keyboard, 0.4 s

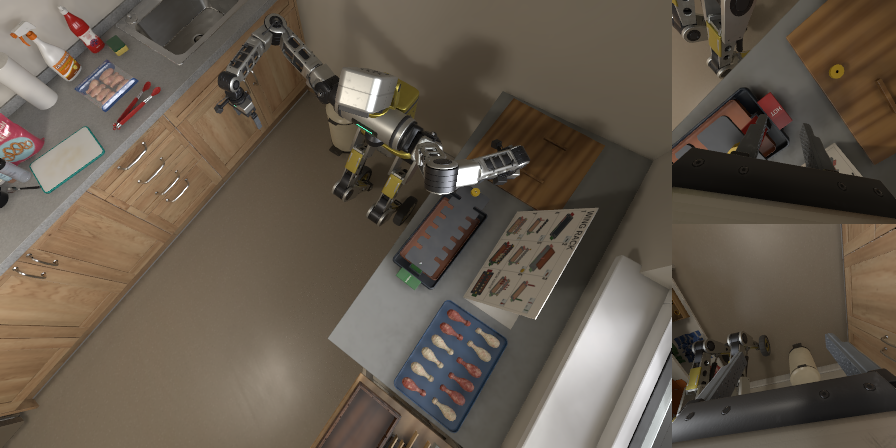R -468 1103 856, 0 100 0, -78 0 63, 110. L 457 1120 538, -5 99 14, 100 5 -1, 46. Base. Camera 1281, -9 94 32, 100 9 0

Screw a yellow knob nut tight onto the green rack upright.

L> d24 f24 w25 i4 q32 l4
